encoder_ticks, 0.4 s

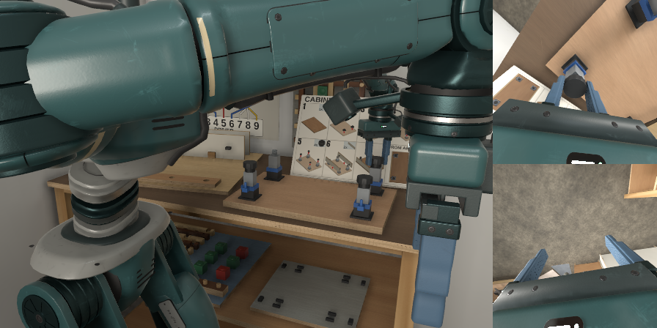R joints 101 48 -90 89 -83 98 -138, 502 -265 273, 0 0 -100, 0 100 0, 110. L joints 109 26 130 65 48 59 -133, 403 625 117, 0 0 -100, -87 -50 0, 38. Torso joints 419. Base. Camera 474 -620 462, -34 89 -29, 93 36 0
3196,2597,1025,3065,1106,3165,475,110,3291,2346,3522,2790,2597,2714,539,38,419,0,0,2048

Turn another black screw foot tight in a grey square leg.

3196,2597,1025,3066,1106,3166,475,110,3270,2334,3496,2785,2634,2734,710,48,419,0,0,2048
